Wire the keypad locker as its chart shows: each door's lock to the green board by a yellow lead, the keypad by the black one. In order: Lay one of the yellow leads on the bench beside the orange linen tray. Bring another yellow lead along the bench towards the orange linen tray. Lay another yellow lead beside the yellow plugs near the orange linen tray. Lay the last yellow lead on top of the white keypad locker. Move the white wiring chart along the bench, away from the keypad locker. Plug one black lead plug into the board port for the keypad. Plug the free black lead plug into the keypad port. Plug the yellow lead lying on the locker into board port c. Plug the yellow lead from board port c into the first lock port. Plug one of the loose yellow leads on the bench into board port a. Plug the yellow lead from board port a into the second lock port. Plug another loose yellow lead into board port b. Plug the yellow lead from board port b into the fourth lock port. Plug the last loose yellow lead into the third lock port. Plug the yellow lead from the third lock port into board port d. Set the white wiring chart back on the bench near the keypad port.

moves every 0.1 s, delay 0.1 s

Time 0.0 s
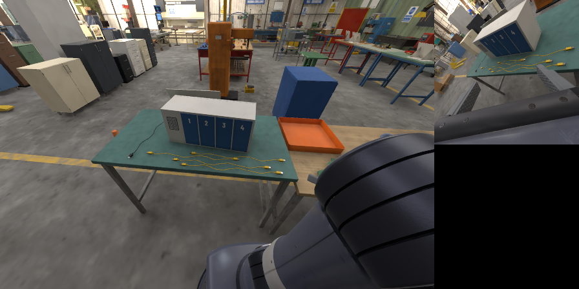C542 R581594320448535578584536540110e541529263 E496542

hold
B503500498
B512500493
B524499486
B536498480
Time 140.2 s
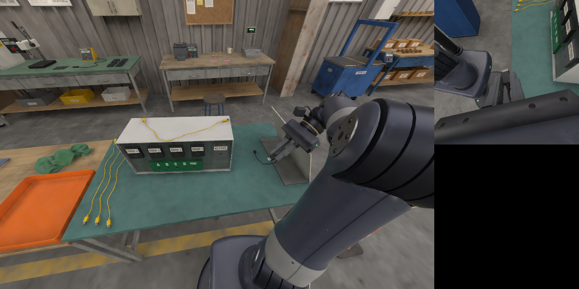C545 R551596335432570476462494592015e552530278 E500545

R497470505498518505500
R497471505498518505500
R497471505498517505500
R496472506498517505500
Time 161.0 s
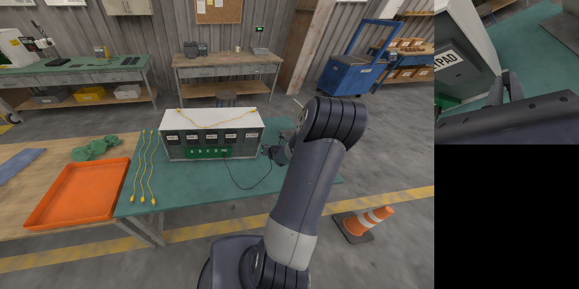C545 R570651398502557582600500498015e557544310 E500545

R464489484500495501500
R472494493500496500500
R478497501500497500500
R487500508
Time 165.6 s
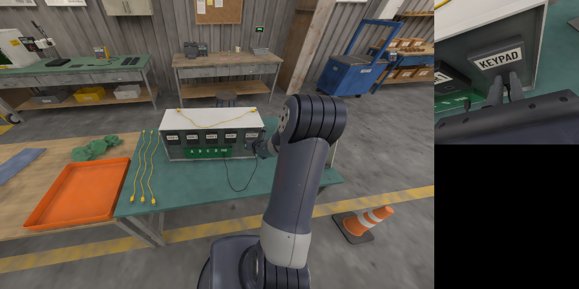C545 R549648404494558581600500507015e548543311 E500545

R500500498
hold
hold
R500500498500500500512
hold
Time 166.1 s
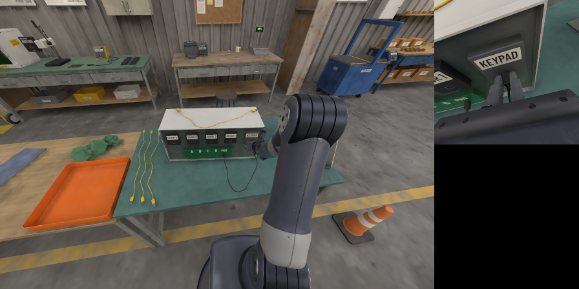C545 R549648404494558581600500507015e548543310 E500545

hold
hold
R501498499
R501497497
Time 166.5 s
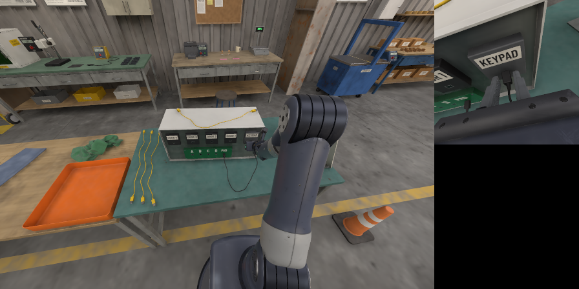C545 R549648404494558581600500507027e548543310 E500545

R501495494
R501492490
R499490486500499500500
R495488483500498501500
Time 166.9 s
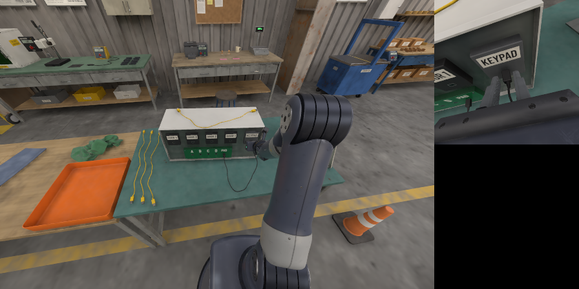C545 R549646401494558581600500507027e548541308 E500545

R488486481501497502500
R480484482501495502500
R469483483501491503500
R459482486502488505500
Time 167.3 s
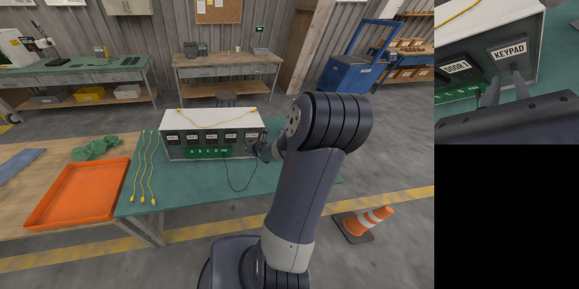C545 R545640394489557582599502512027e547537299 E500545

R453481488502487506500
R451479492502486507500
R451476496502485507500
R452473500502485506500
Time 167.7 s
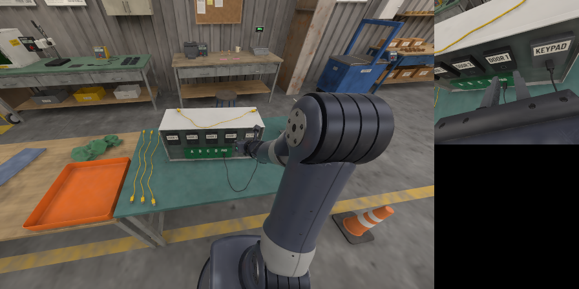C545 R525632388470553579595509530027e543533291 E500545

R452470504503485505500
R454469506503485505500
R454468507502485504500
R456469508502485503500
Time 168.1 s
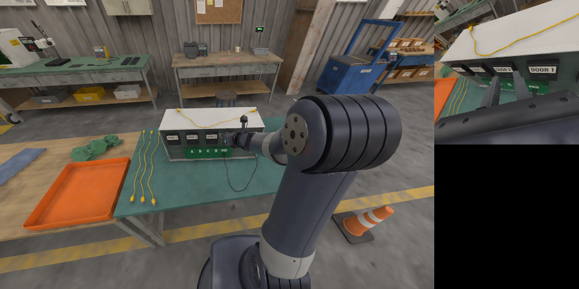C545 R505619389449547572585515550027e540532287 E500545

R456472511501486502503
R459478516499488500500
R461484522498489499505
R464490528498490498500
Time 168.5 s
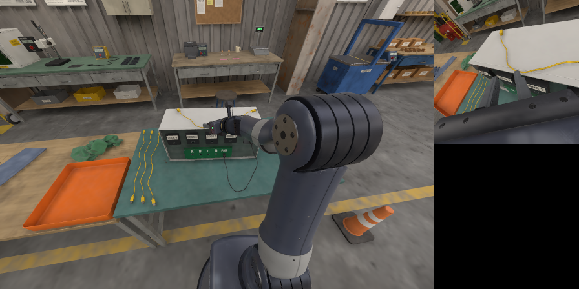C545 R485608394435545561573516566030e537533290 E500545

R465495534498491497505
R466499537498493496500
R467501539498495495505
R468502539499496495500
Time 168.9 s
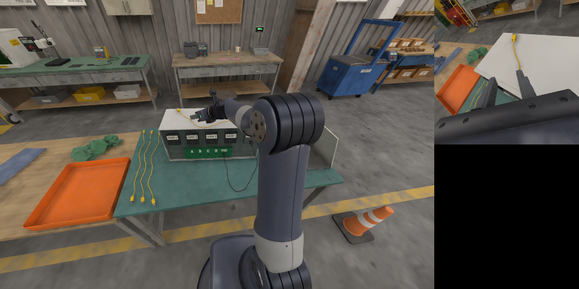C545 R469605408430551550564515575038e531540305 E500545

R468502541500498495504
R469502541502500494500
R469501539503501494504
R471502538504503495500
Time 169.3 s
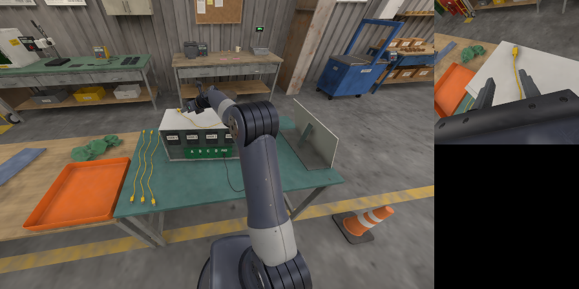C545 R454606425432557547562510578047e522553320 E500545

R475505534504504497503
R479509527504504498500
R485511520504503499500
R489512513503502500500
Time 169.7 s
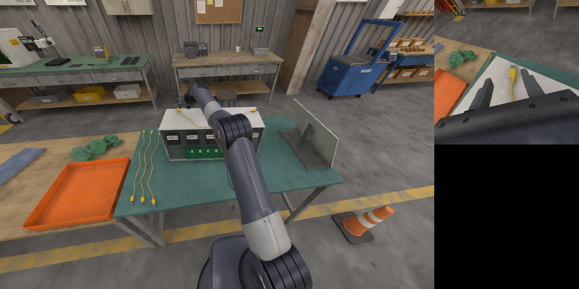C545 R442609439438559552566502575054e513570331 E500545

R494512508502501500500
R497510504
R500506501
hold
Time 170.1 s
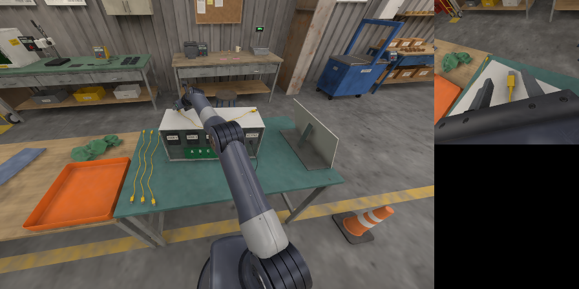C545 R438615443439558555567500574054e509578334 E500545

hold
hold
R501499499
R501499499500501500479
R501501500
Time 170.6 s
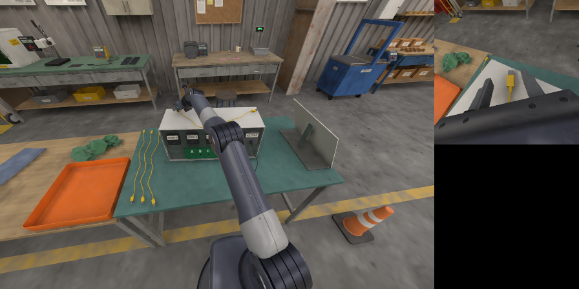C545 R438615444439557555567500574054e509578335 E500545

R500502501
R500504502501501500500
R500504501
R501504500
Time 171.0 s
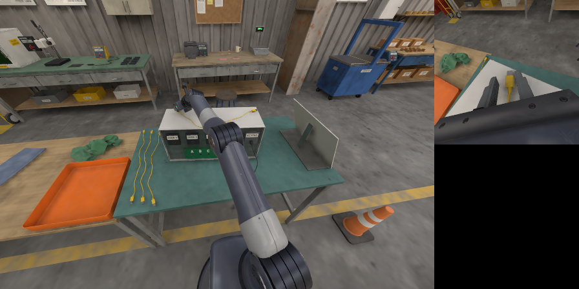C545 R437617445440557556568500573033e509580335 E500545

R501504500
R501504500
R501505499
R501505499
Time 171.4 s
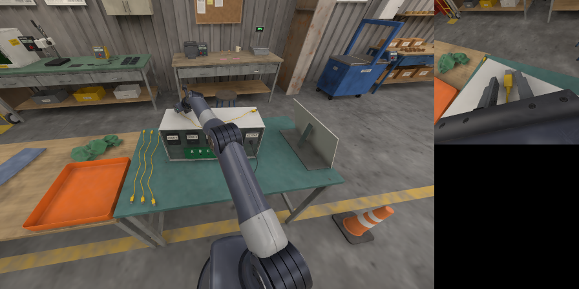C545 R437619445440557556569499573033e509581336 E500545

R501504499
R501504499
R501506499
R501499499
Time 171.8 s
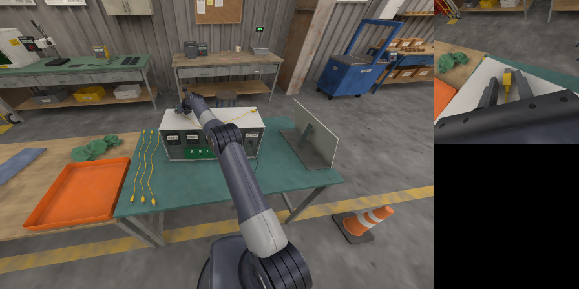C545 R437621445440557557569500573033e508581336 E500545

hold
hold
hold
hold
hold
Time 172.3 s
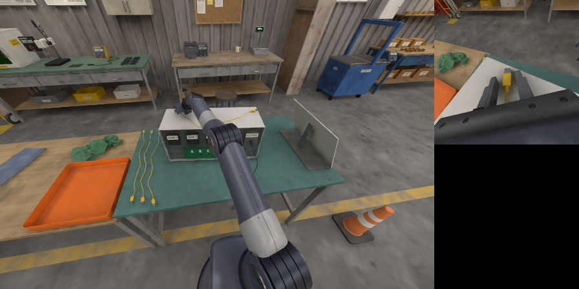C545 R437621445440557556569500573033e508581336 E500545

R501499499500500500467
hold
hold
hold
hold
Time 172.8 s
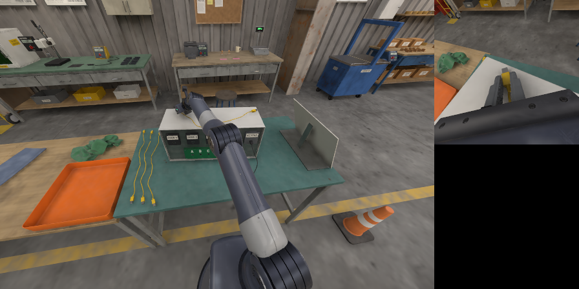C545 R437621445440557556568500573015e508581336 E500545

hold
R502499499
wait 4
R501494499
R501489498
R502483495499501500500
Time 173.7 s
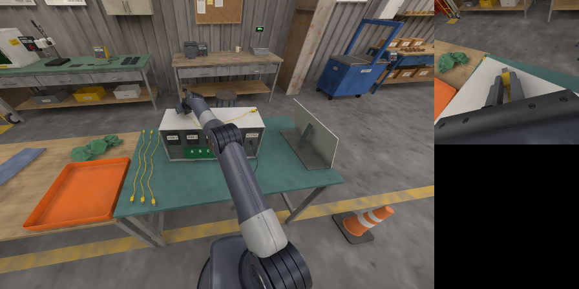C545 R437620445440557556569500573015e509581336 E500545

R504481491498501501500
R506480484497502501500
R508481478497503501500
R510484470496504502500
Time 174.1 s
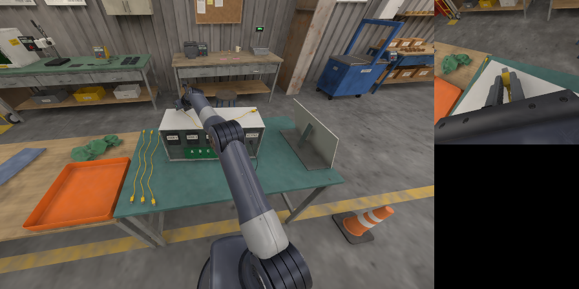C545 R439613442441558556570502572015e510575333 E500545

R513490463496505503500
R516493456497506503500
R517494452497506503500
R518493450498507504500
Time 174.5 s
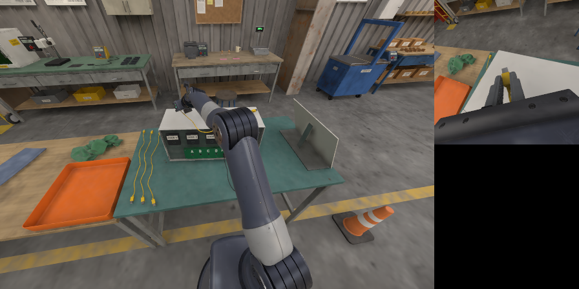C545 R444608427443559557575508566015e514556319 E500545

R519494450499507504500
R520498450500507503500
R521503452500508503500
R522512456500508503500
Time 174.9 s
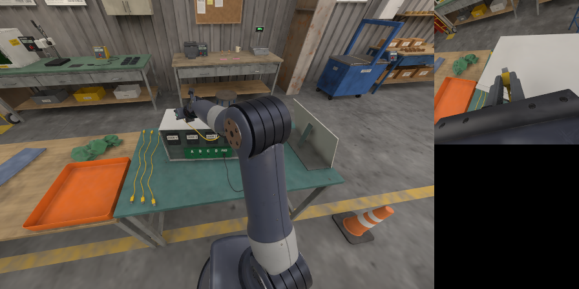C545 R453606406446556563581514557015e521540301 E500545

R524520461500509502500
R526529466499509500500
R526534469498509499500
R528539471498510498500
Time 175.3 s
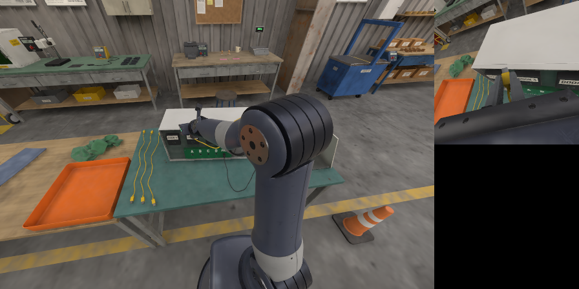C545 R463614389453555569587516546015e526534289 E500545

R529541473498510497500
R528541479498510496500
R526542486499510495500
R523544496500511495500
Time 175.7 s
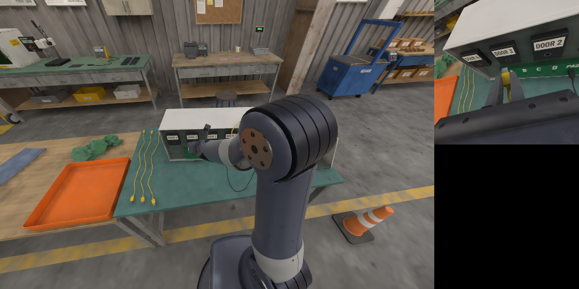C545 R475631379466558574594514532015e525534288 E500545

R519545505500511495500
R516545514501511494500
R513544520503510494500
R510543520503508496500
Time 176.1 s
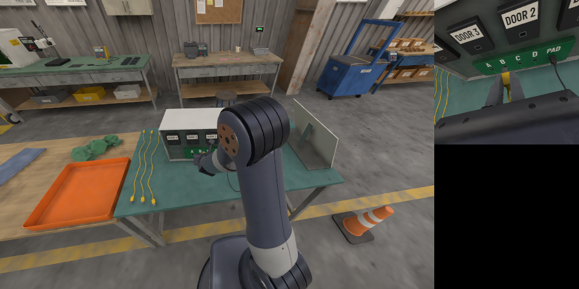C545 R483651380483560578598506517015e516542301 E500545

R508539518502506497500
R505533515502504498500
R503526511
R502518507
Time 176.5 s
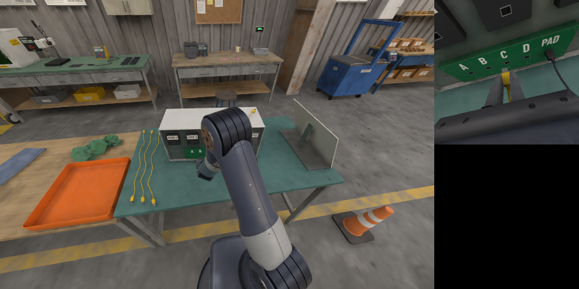C545 R486668389494558582600500507015e507556315 E500545

R502512505500500500500
R501506502
hold
hold
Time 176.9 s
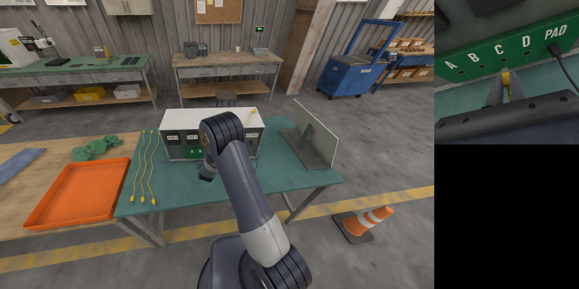C545 R486674391494557582600500507015e505561320 E500545

hold
R501499500
R501499503
R501498505
R501498505
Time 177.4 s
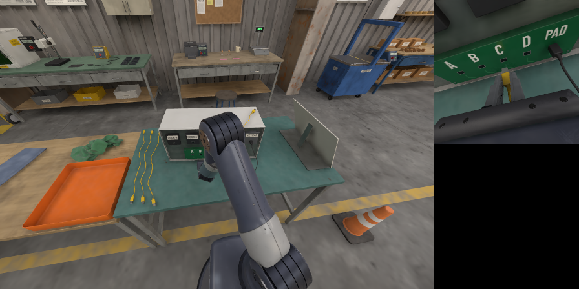C545 R486674392494557582600500507015e506561320 E500545

R501498505
R501498505
R501498505
R501499505
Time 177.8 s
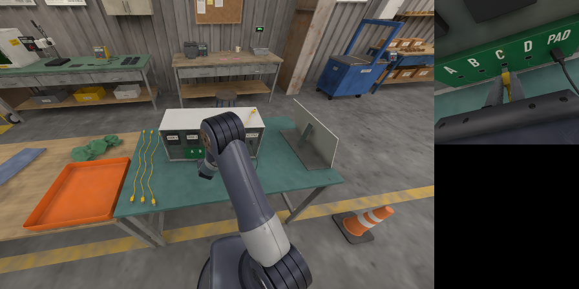C545 R486674394494557582600500507015e506561321 E500545

R501499505
R501499504
R501499504
R501499505
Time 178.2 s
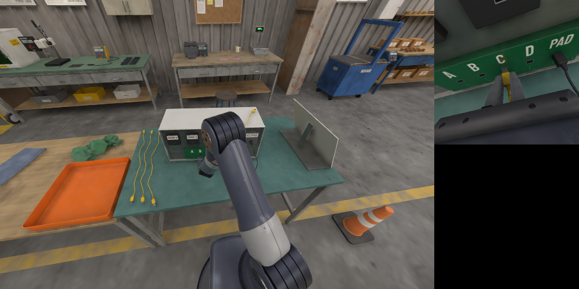C545 R486674397494557582600500507015e507562322 E500545

R500499507
R500499508
R500499507
R500499509
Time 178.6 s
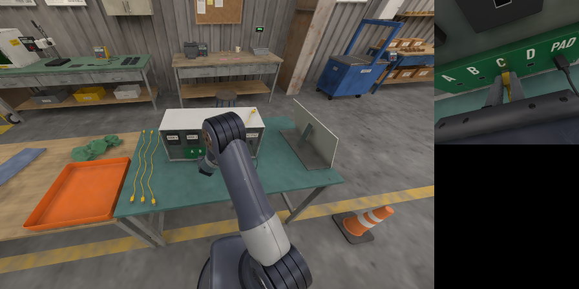C545 R486674399495558581600499507015e507562322 E500545

R500499511
hold
hold
R500499505
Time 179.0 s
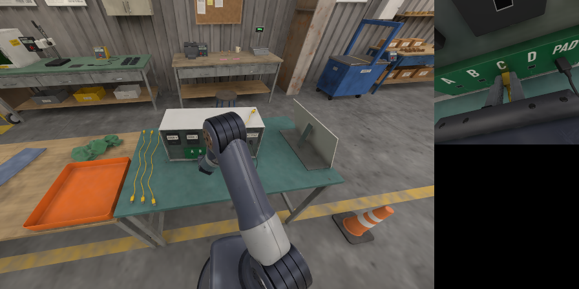C545 R486674400495558581600500507015e507563323 E500545

R500499502
R501499500
R501499498
R501499497
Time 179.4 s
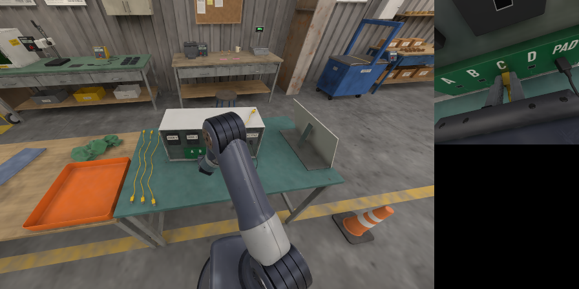C545 R486674400494558582600500507015e507563322 E500545

R501499497501500500500
hold
hold
R501499499
hold
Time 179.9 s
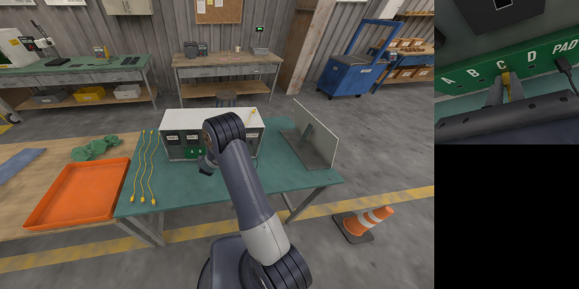C545 R486674399494557582600500507015e507563322 E500545

hold
hold
R501499498500500500512
hold
hold
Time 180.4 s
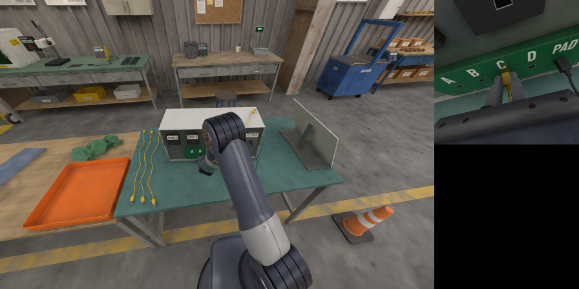C545 R486674399495557582600499507021e507563323 E500545

hold
hold
R501498497
R501496494
R501494490
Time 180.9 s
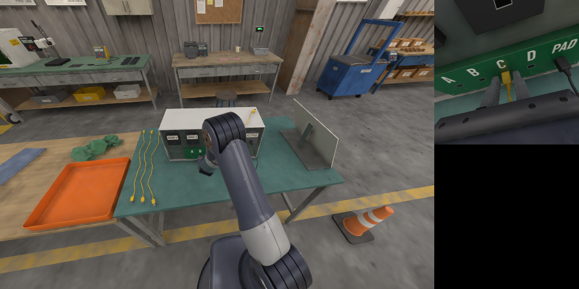C545 R486673399495557582600499507027e507563322 E500545

R501491487
R501485484
R501480481500501500500
R501473480500503500500
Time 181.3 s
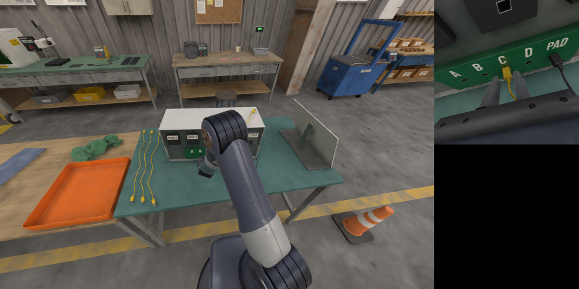C545 R486669394494557582600499507027e507558318 E500545

R501466480501504500500
R503459483501505500500
R505454486500506500500
R508453491500507500500
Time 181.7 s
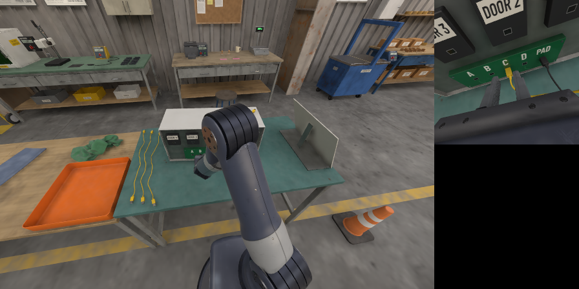C545 R487655386499556583600499502027e510547306 E500545

R511452497500507500500
R515453505500507500500
R519451511500508500500
R521452514500508500500
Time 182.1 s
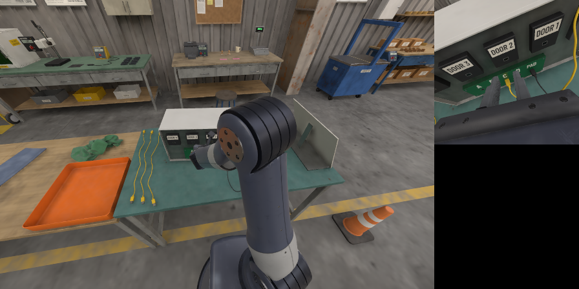C545 R491635385507556582600500491027e519537293 E500545

R522453516500507500500
R524457518500507500500
R526463520500507500505
R530472524500507500500
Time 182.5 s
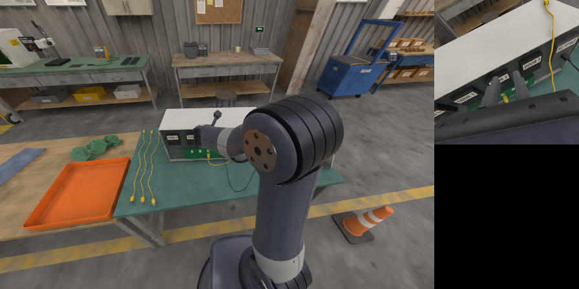C545 R500615392516557581598500480027e527533286 E500545

R533480529500507500509
R537488533500508500500
R539495535500508500505
R541498536500507500500
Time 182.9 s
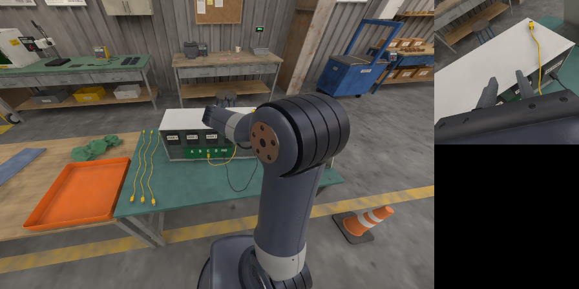C545 R513606405525558578595500470036e530534290 E500545

R541499537501507500505
R541499537501507500500
R541499537500508500505
R541500536500507500500
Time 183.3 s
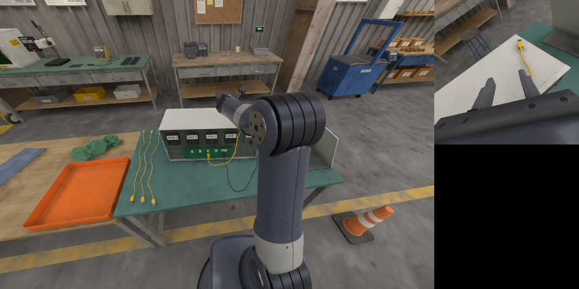C545 R530606422533558575592500460046e532539303 E500545

R539502535501507499500
R535506531501506499500
R529510525501505500504
R522513518
